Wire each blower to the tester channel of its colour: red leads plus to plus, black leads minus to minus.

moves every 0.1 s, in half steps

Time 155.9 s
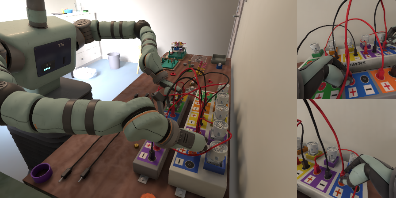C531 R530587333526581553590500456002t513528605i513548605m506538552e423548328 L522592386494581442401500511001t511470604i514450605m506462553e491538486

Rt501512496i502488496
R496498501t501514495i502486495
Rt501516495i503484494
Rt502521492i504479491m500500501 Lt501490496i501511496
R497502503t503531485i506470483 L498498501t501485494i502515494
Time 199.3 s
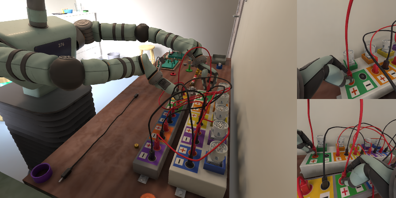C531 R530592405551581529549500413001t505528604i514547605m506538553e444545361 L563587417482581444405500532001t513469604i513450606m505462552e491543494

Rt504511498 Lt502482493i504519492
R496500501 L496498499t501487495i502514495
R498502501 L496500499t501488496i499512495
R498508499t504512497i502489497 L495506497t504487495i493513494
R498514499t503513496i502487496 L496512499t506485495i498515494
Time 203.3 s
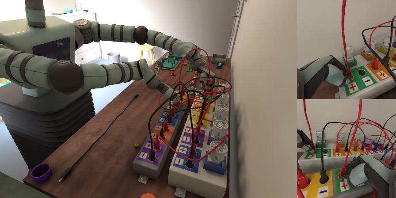C531 R529597405552580529550500413000t512535602i517552607m506538553e443549361 L563591417482581444405501531000t512467604i513448606m505462552e490546493

hold
hold
hold
hold
hold
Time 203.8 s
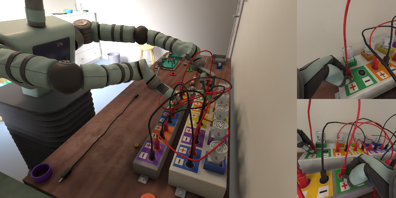C531 R529597405552580529550500413000t512535602i517552607m506538553e443549361 L562591417482581444405501531000t512467604i513448606m505462552e490546493

hold
hold
hold
R507518502t501507498i499486496
R507508502t501500500i500499500e503496510
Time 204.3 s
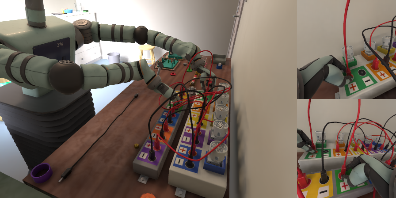C531 R529597405551581529550500413000t511535602i516552607m506538553e443549361 L563591417482581444405501531000t513467604i513448606m505462552e490546493

R504502501t500499500i500501500
R504500501t501498500i501501500
R502498499t501498500i500502499
R499498496500498500500t501498500i500503499 L496504499
R498494494500486500500t502491501i499506499m500499503
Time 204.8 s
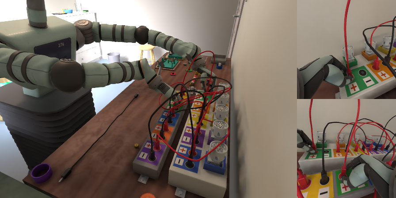C531 R530597405550581530551500414003t511530602i517555606m506538553e444547361 L563591417482581444405500531000t514469604i514450606m505462552e491545494

R498488494500474500500t502489502i497504499m500499506 Lt502483494
R498480494500470500500t502488502i497501499m500499507
R498474494500470500500t501495501
R499482496500480500500t500500501i499499500m500500504
Ri499499500
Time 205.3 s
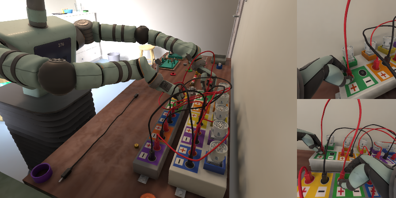C531 R530592404542581540569500428014t513520604i513557606m506536561e441544353 L563591417482581444405500531000t514469604i514450606m505462552e490545494

Rt500502500
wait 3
R498502501
hold
hold
R498500499
hold
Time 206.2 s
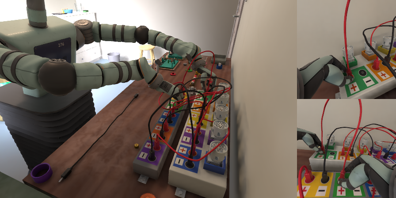C531 R530593404542581540569500428012t513522604i513557606m506536562e441545353 L563591417482581444405500531000t514469604i514450606m505462552e490545494

hold
R502500499500490500500t500504500i500494500 Lt501483493i503521491
R504500499500482500500
R504500499i501494500
R499498498502496499500t500504500i501494500
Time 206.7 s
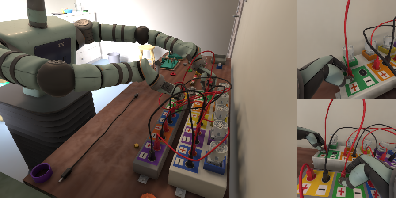C531 R531593405539581544575500434006t513526604i513551606m506536562e441545352 L563591417482581444405500531000t514468604i516450606m505462552e490545494

R498498499i501494500
Rt500504500i500499499
Rt500502499i501495498
Rt501509497i502488496m500500499
Rt501515494i503482493m500500497
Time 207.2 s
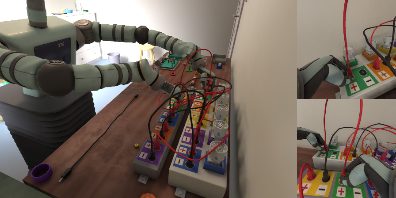C531 R531593405539581544575500434002t513527604i514548605m506536562e440545352 L563592417482581444405500531000t514469604i516450606m505462552e490545494

Rt502518493i503481492
Rm500500497
Rm500500497
R498496499
Rm500500497
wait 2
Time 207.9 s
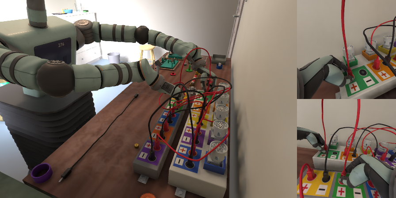C531 R531593405539581544575500434001t513528604i514547605m506537555e440545352 L563592417482581444405500531000t514469604i517450606m505462552e490545494

Rt504526488i505473485m500500498
R498500499t505532482i507467479
R498504499t505533482m500501498
R498508499i507467479
R498514499i507466478e504504505 Lt501484494
R498518499
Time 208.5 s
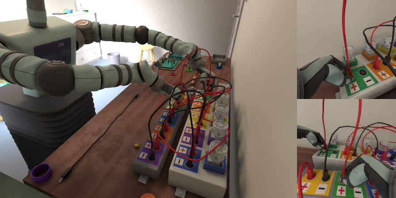C531 R531595405539581544575500434001t513529604i514547605m506538553e441545352 L563592417482581444405500531000t514468604i517449606m505462552e491545494

R498516499
R498516499
hold
hold
hold
R498506499t502518493i503481492 L495500497t501492498i500512496
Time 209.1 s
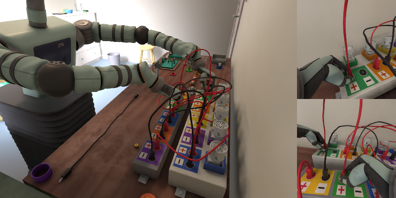C531 R531595404539580545575500434001t514529604i514547605m506538553e441546352 L563592417482581444405500531000t514468604i517449606m505462552e491546494

R498500499t499500500i500499500 L496498499t500499500i500501500
R498498499t500499500i500501500 Lt500501500i500499500
R494494495t500499500i500501500 L494492502t500501500i500498500
R486474488t500499499i500502499 L498472513t499502500i500498500
R472448477t500498499i500502499 L500448527t499503500i500498500
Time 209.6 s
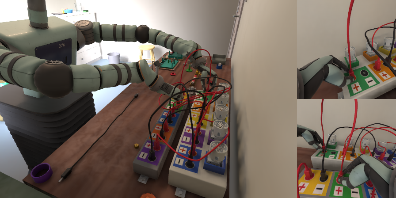C531 R529592402539581544575500434005t514526604i514549605m506538553e440544350 L564588419481581444405500531004t515471605i517446606m505462552e491544496

R457428473t500495500i500507500m500500502 L494428542499500498500t499507499i499496499m500501504
R448418472498500501500t499496501i499506500m500499506e472446456 L488418550500500494500t499506500i498497499m500502506
R445412477493498504500t499498501m500500505e473434464 L484416551507500488500i498499499m500501507
R444410479486496508500m499500505 L476418547514500483500t499502500i497500500m500500505
R440414482479496514500m499500502 L471424542522500481500m500500504e481436541
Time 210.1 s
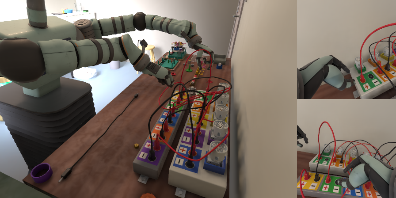C531 R515569396536585538576498435012t513522604i513556605m505537559e432528339 L560567433491586450405508531011t513477604i514443605m505464560e487530511

R436418481474494518500m500500502 L463428538525498478500m500500503e476432538
R429428471470494519500m500500502 L447438532527498477500
R423442460468494520500 L431448527527498479500
R420462449468494520500m500500502 L420464518528496481500
R420478440470494519500 L411480510531494485500
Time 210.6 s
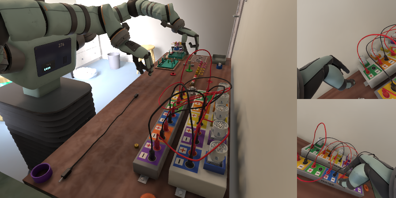C531 R495555385519597514580493441011t513522604i513556605m505537562e422510334 L544554441511596473407519531011t513477604i513443606m505464562e479514523

R422490433471494521500 L406494501534494488500
R423498431469494522500 L405504497535496490500
R425506430468494520500 L404510493535496490500
R425512430468494520500 L405516491535494490500e504466463
R427518430469494522500 L409520487536494494500
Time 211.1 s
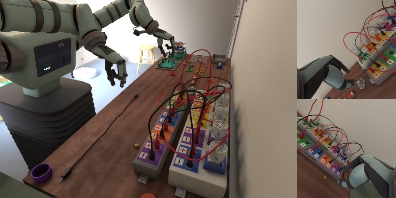C531 R474557365502599487585492448011t513522604i513556605m505537562e408505326 L519557441523597504407520532011t513477604i513443606m505464562e476506522

R429520429468494520500 L411524487537496497500
R431526429468494520500 L413532488537496499500
R431532431468496520500 L415538488537496499500
R434540434470496519500 L421546488537496497500
R435548436470494519500 L426552489537496497500
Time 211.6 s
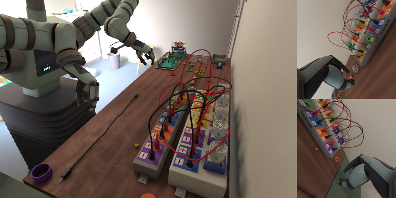C531 R456566346487590459589493454011t513522604i513556605m505537562e396507318 L497568439525590536407512534011t513477604i513443606m505464562e478497500

R441560440468494520500 L435560490535498498500
R447568447468494520500 L443568492535498498500
R454578457470494519500 L452576493535498498500
R461586468470496519500 L461580495535500498500
R474590476474496516500 L472582496530500497500
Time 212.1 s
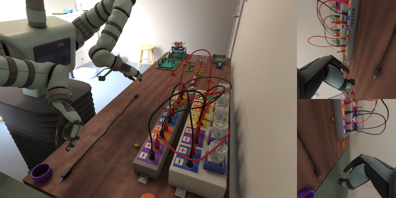C531 R443587332475572435592497461011t513522604i513556605m505537562e396517314 L484588438527572564407504535011t513477604i513443606m505464562e476500466

R483586486479496513500 L480580497524500497500
R488570495 L487566500514500498500e499564446
R494550502496498501500e526534505 L492548502
R497524503 L497524503
R499504504500500500500
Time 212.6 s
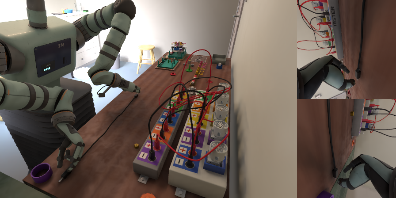C531 R441602330474565429593497463011t513522604i513556605m505537562e405527316 L482601438528565570407502536011t513477604i513443606m505464562e474512451

hold
hold
hold
R499496502
L501500502
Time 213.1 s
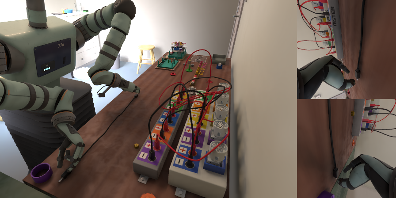C531 R441602330473566429593498463011t513522604i513556605m505537562e406528316 L482601437528566570407502536011t513477604i513443606m505464562e475512451

R500494506 L503500503
hold
R499496504
hold
hold
R499512502 L499512504500498500500
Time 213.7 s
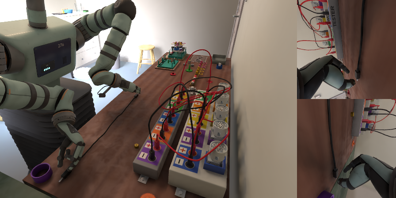C531 R441602330473566429593498463011t513522604i513556605m505537562e406528316 L483602438528566570407502535011t513477604i513443606m505464562e475513452

R501526502500502500500 L500526506500496500500
R501526502 L502528506
R499518502 L501518504
R497508503 L499508502
L496500501
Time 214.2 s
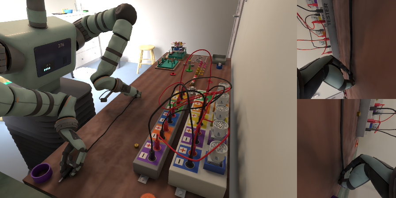C531 R442607330473566430592498462011t512523604i513556605m505537562e408532317 L483607438527565571406502534011t512477604i513443606m505464562e476518450

R499498502
hold
Rt501502500i500498500 Lt501498501i500504500
R499496502t501504500i500496500 Lt500496501i500506500
Li500506500
Rt501504500i500496500 Lt501494500i501507500
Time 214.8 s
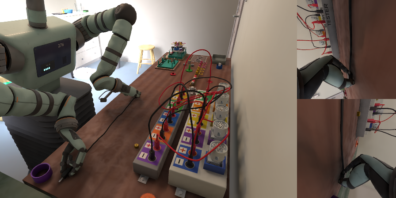C531 R441607330473566430592498462007t512525604i513553605m505537562e408532317 L483607438527566571406502534006t512475605i513448606m505464562e476518450

Rt501504500i501496500 Lt501493499i501507499
Rt501504500i501496500 Lt501493499i501508499
Rt500504500i500495500 Lt501496498i501506498
Rt501501500i500498500 Lt501490497i502512496m500500499
Rt501507498i501493497m500500499 Lt502484494i503517493m500500497
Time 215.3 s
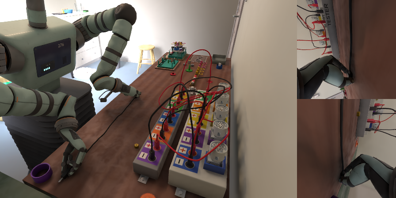C531 R442607330473566430592498462003t512528605i513550606m505537562e408532317 L483607438527565571406502534002t512472605i513451606m505464562e476518450

Rt502512496i502489495m500500497 Lt502482493i503518492
Rt501507497i501493497 Lt502483494m500500497
Rt501507498i501494498m500500497 Li503518493m500500497
Rm500500497
Lm500500497
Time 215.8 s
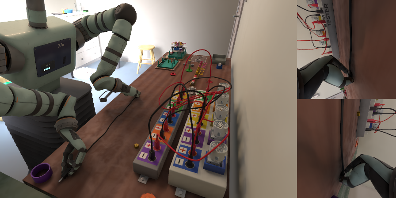C531 R442607330473566430592498462002t512528604i513549605m505537558e408532317 L483607438527565571406502534001t512471604i513451606m505463557e476518450

R499496502
R499490502m500500497 L499492502
R499486502 L499488502m500500498
L499490502t501488496i502513495m500500498
Lt501492498i501509497
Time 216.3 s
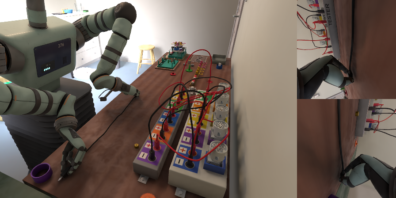C531 R441606330473566430592498462002t512528604i513549605m506537555e408531316 L483606438527566571406502534001t512471604i513451606m506463555e475516450

Lm500499499
hold
R501492502 L501494502t502490497
R511472501t501508498i501493498m500501498 L506484498i502510497
R521450502501500498500 L511470495498500499500m500500499
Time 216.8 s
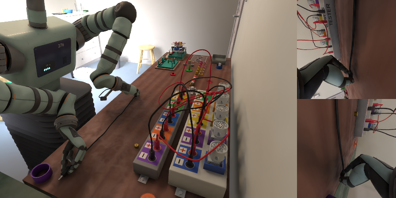C531 R443604330473566430592498462002t512529604i513549605m506537554e407529316 L484605438527566571406502534002t512472605i513451606m506462554e475515451

R532428503511498488500 L514456492490500501500t501490497e510474535
R540412503519494480500 L518446490482502501500e518468555
R547406505524492474500 L522438489478504502500
R550406508526492474500t501508497i501491497 L526434488476504503500
R553406511526494474500i501492497 L528432490474504504500
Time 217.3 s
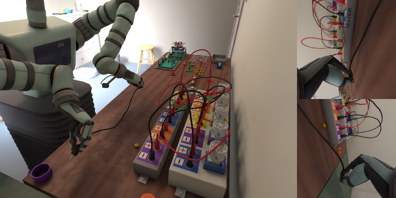C531 R455582331489581442593488465002t512529604i513549605m506538553e393518313 L489591434527577558407506535002t512471605i514451606m506462553e478505465

R555410517527494471500t501509497i501490497 L529434491474504504500
R557416525527492471500t502511496i502489496 L529436491474504504500
R558420533526492474500t502513495i502487495e495478506 L529436491473504502500
R560426541526492474500t502515494i503486494e511482509 L529434493473504502500
R564434548525492472500t502517494i503484493e524488512 L530434497474504504500
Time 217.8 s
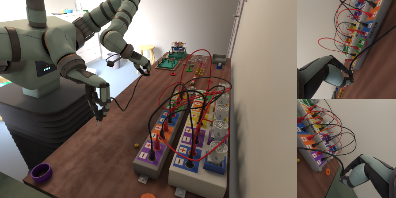C531 R470562338512592462591475466002t512529604i513549605m506538553e389512314 L497575430526589538408511537002t512471605i514451606m506462553e480499487

R565446556527494471500i503483493 L533436499474504504500
R565456564527494471500 L534438502474504504500
R563468571525492472500t502517493 L535438506473504502500
R560478576526492474500 L538440509473504502500
R559488580528494475500 L542444517474504504500
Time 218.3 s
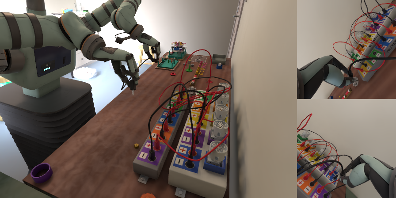C531 R491550357539591489584460464001t512530604i514549605m506538553e400512318 L508557430524596512409518537002t512471605i514451606m506462553e478500506

R558500583530494481500e566518526 L545452526474504504500
R560508582532494495500e567514534 L547466538473504502500
R559516579533494507500 L544480550474504504500
R560528576535494513500 L543496554474504504500
R560536570536494514500 L545508553473504502500
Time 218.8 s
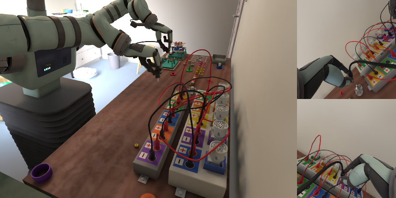C531 R508553380541589519585470456001t512530604i514549605m506538553e418516327 L521550440520597487409523535002t512471605i514451606m506462553e474508527

R556550563536496514500 L543522548474504504500
R553564553535496513500 L541534540474504504500
R547578540535494513500e542562529 L538544528474504504500t503490497i501510496
R542588529533494513500e533566526 L535550519474502504500
R534596517523498508500e528570525 L530552510476502503500
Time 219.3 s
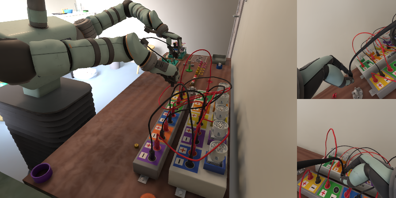C531 R523570394528583549590496456001t512530604i514549605m506538553e431530336 L532561449516592463410529532002t513471605i514451606m506462553e469517538

R526596509509500503500t504516494 L522548504478504502500
R516582504 L513540500482504501500
R508558500500500500500 L506528498488502501500
R501530498t502514495i502486494 L501514498494500500500
Rt501509498i502490497
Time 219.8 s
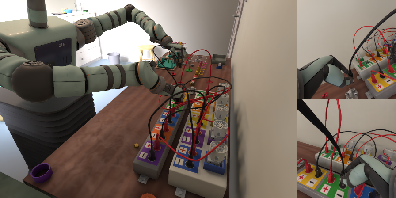C531 R528589396526581553590500456001t513529604i513549605m506538553e434542340 L537571449514586450410531530002t514472605i513452606m506462553e471523539

Rt501507498i502492497
R496498499t501508498
hold
Lt500490497
R495498497 L497494497
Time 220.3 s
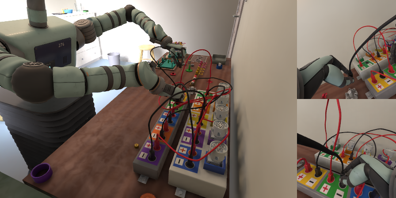C531 R528589396526581553590500456002t512528604i514549605m506538553e434542340 L537571449514585450410532529002t513472605i513452606m506462553e471523539

R494498495
hold
L495496497
hold
L498496499
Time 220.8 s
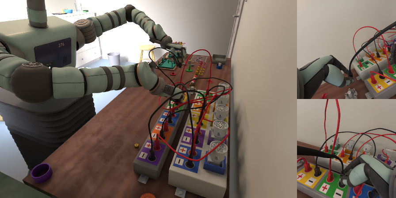C531 R527589395526581553590500456002t512528604i514549605m506538553e434542340 L536570449514585450410532529002t513471605i513451606m506462553e471523539

hold
R496498499
R492502502
R492506502 L503492489499500502500
R494508500 L513486473498500507500
R497506497 L526482455499500511500
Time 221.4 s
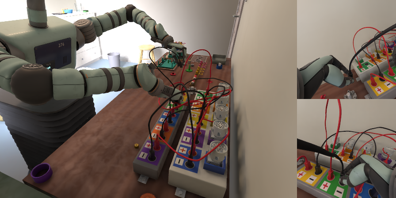C531 R526591396526581552590500456002t512528604i514549605m506538553e434543340 L538569446511585449409530529002t513471605i513451606m506462553e473522536

R498504494 L540480438498502513500
R498502494 L552482428496502516500t501489496i502511496
L559488426496500516500t501487496i502513496
R496500499500508500500t501511497i501490497 L564496427498500515500t501485495i502515495
R496500501500524500500t501513496i501488496 L564502427498500515500t502483494i503517493
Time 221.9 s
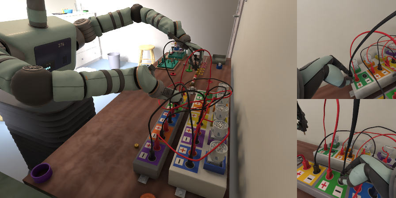C531 R527592395527581552589500454002t513529604i514549605m506538553e434544340 L553567428498585447406516530002t512471605i513451606m506462553e485522515

R494498502500536500500t501515495i501486495 L553510424496502516500t502482493i503519492
R494498502500540500500t501516494i502484493 L539518420495502518500t503480492i504520491
R495498504500540500500t501518493i503483492 L518536428496500516500
R495498504499540498500t502519493i504482492e518502532 L496558445498498513500t505481493
R495496504499540498500 L488562468497498509500i504520491
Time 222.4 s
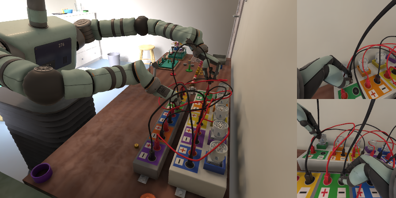C531 R527592395544581540567500426001t513529604i513548605m506538553e437546345 L561575408483582445405502531001t509471604i513452606m506462553e491534490

R495496504500540500500 L490554488497500505500t505483494i504517493
R495496504500530500500t501513496i502488496 L493536498t504488497i502512496
R494496502499514498500t501511496i502489496 L494516500t504490497i499511496
R496496499t500508497i501492497 Li494509497
Lt505489497i499513495
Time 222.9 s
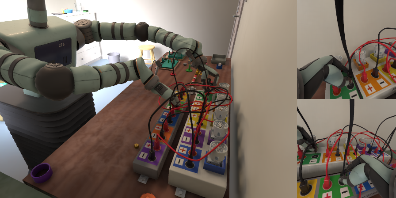C531 R527592395551581530550500413002t513529604i513549605m506538553e440546351 L560584406481581444405500532001t509471604i514451606m506462553e491540488

Rt501510497i502490497 Lt504490497i501511496
Rt501509498i502491498 Li501512496
Lt503489497
Ri501491497
Rt501510497i501490496
